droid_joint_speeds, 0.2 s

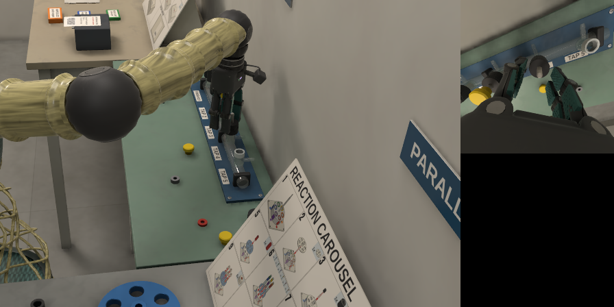R joints 112 29 73 98 -71 -82 94, 742 -28 104, -1 0 -100, -49 -87 0, 47. Torso joints 471. Camera 616 -1268 881, 9 81 -58, 100 -7 7

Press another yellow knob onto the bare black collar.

[0.03, 0.10, 0.06, 0.42, -0.03, 0.04, -0.18, 0.58, -0.009]
